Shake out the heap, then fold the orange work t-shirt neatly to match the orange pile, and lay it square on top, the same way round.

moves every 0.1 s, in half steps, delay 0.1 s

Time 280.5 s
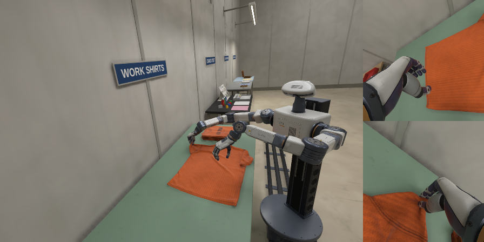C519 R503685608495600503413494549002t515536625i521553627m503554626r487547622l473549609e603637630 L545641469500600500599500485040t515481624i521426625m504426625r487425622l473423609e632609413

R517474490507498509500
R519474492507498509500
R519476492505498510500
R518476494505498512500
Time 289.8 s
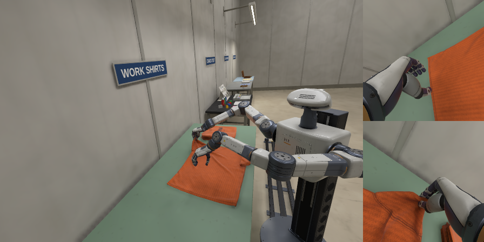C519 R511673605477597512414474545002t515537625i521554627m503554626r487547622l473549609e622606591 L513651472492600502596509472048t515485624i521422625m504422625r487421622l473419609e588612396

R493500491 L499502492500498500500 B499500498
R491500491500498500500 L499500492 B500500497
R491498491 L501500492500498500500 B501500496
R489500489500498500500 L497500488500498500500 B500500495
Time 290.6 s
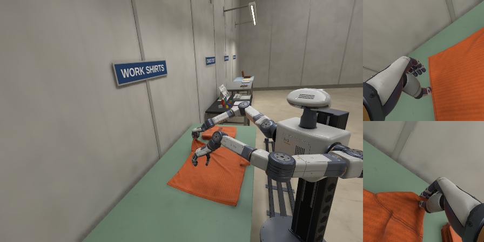C519 R511673604477597512414474545002t515537625i521554627m503554626r487547622l473549609e622608592 L513651472492600502596509473048t515485624i521422625m504422625r487421622l473419609e587611395

R478500476500496500500 L498500478500496500500 B500500489
R477500474500494500500 L497500472500494500500 B500500488
R475500472500494500500 L499500470500494500500 B500500488
R473498470500494500500 L499500470500494500500 B500500487
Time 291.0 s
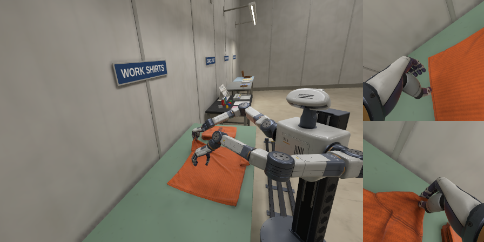C519 R511673605477597512414474545002t515537625i521554627m503554626r487547622l473549609e623611593 L513651472491600502596509473048t515485624i521422625m504422625r487421622l473419609e585611394

R469500467500494500500 L499500468500494500500 B500500486
R469500465500494500500 L497502466500494500500 B500500485
R466500461500494500500 L497500464500494500500 B500500484
R466500461500494500500 L498500462500494500500 B500500484
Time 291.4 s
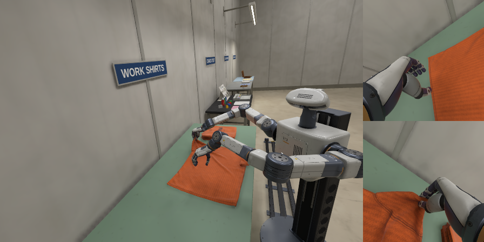C519 R511673605478597512414474545002t515537625i521554627m503554626r487547622l473549609e624614595 L513651472491600502596509472048t515485624i521422625m504422625r487421622l473419609e582611392

R464500459500492500500 L498500458500492500500 B500500483
R462500457500492500500 L498500458500492500500 B500500482
R460500456500492500500 L498500456500492500500e505492469 B500500481
R460500454500492502500 L498500456500492500500 B500500480
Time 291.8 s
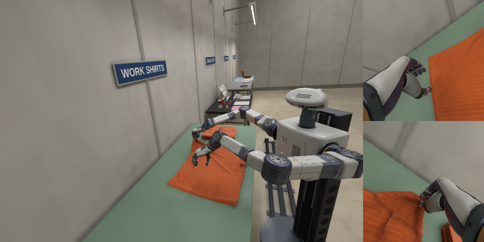C519 R511673604478597512414474545002t515537625i521554627m503554626r487547622l473549609e624619596 L513651472491600502596509473048t515485624i521422625m504422625r487421622l473419609e580611390

R459500452500490502500 L498500454500492500500 B500500480
R457498450500490500500 L497500450500490498500 B500500479
R455500448500490500500 L497500450500490498500 B500500479
R453500448500492500500 L497500450500492500500 B500500478
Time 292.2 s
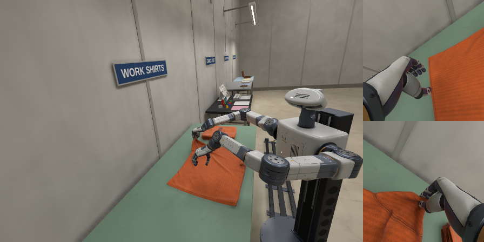C519 R511673604477597512414474545002t515537625i521554627m503554626r487547622l473549609e625625598 L513651472492600502596509473048t515485624i521422625m504422625r487421622l473419609e576610389

R453502448500492500500 L497500448500492500500 B500500477
R453500446500490500500 L497500446500490500500 B500500477
R453500444500490500500 L497500446500490500500e510492459 B500500477
R450500442500490500500 L497500444498490500500 B500500477
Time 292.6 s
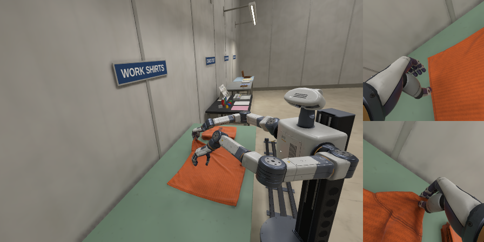C519 R511673605477597512415474545002t515537625i521554627m503554626r487547622l473549609e626630598 L513651472491600503596509472048t515485624i521422625m504422625r487421622l473419609e573610387

R450500442500490500500 L497500444498490500500 B500500476
R448500443500488502500 L497500444500490500500 B500500475
R448500443500490500500e450514481 L497500444500490500500 B500500475
R448500441500490500500 L497500442500488500500 B500500476
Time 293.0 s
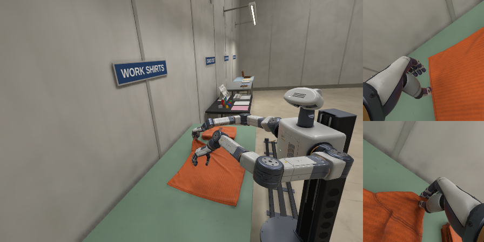C519 R511673605477597512415474545002t515537625i521554627m503554626r487547622l473549609e626635598 L513651472491600502596509472048t515485624i521422625m504422625r487421622l473419609e569610386

R448498441502490500500 L499500442500488500500 B500500475
R448502439502488500500 L498500440500490498500 B500500475
R448500441500488500500 L497500442500490500500 B500500475
R448500441500490500500 L497500442500490500500e514496457 B500500475
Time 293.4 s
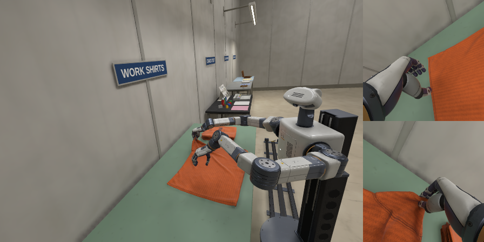C519 R511673605478597512414474545002t515537625i521554627m503554626r487547622l473549609e626638597 L513651472491600502596509472048t515485624i521422625m504422625r487421622l473419609e566611384

R448500441500490502500 L497500442500488500500e514492459 B500500475
R448500441500488502500 L497498442500488500500 B500500475
R448500441500488500500 L497500442500490500500 B500500475
R448500441500490500500 L497500442500490500500 B500500475
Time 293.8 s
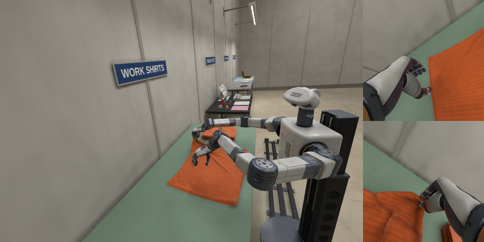C519 R511673605477597512414474545002t515537625i521554627m503554626r487547622l473549609e626640595 L513651472491600502596509472048t515485624i521422625m504422625r487421622l473419609e562610383

R448500441500490500500 L497500442500490498500 B500500475
R450500442500490500500 L497500444500490498500 B500500476
R450500442500490500500e453498474 L499502444500490500500 B500500476
R451498444500490500500 L499500446500490500500 B500500476
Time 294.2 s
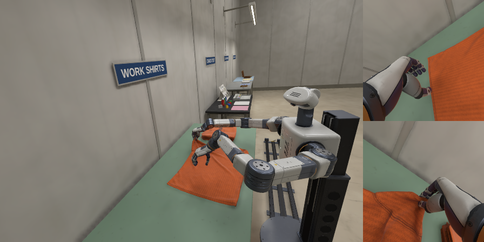C519 R511673605477597512414474545002t515537625i521554627m503554626r487547622l473549609e626641593 L513651472492600502596509472048t515485624i521422625m504422625r487421622l473419609e559611383

R453498444500490500500 L497500446498490500500 B500500477
R453500446500490502500 L497500448498490500500 B500500478
R453500446500490502500 L497500448500490500500e516498460 B500500478
R455500450500490500500 L497500450500490500500e516498460 B500500478
